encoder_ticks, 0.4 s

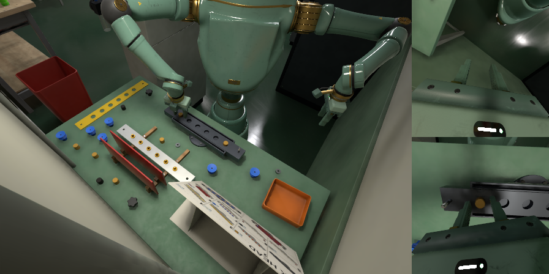R joints -65 143 30 122 102 -49 100, 327 -232 922, -13 2 -99, 23 97 -1, 42. L joints 115 83 -121 126 -123 96 -80, 342 374 1030, 0 0 -100, -100 8 0, 42. Torso joints 399. Base. Camera 964 -22 1657, -58 -8 -81, -16 99 2
1312,3673,2388,3442,3207,1491,3182,42,3358,2987,676,3485,650,3141,1134,42,399,0,0,2048

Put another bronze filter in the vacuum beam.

1347,3658,2381,3458,3235,1477,3164,43,3358,2987,676,3485,649,3141,1134,42,399,0,0,2048
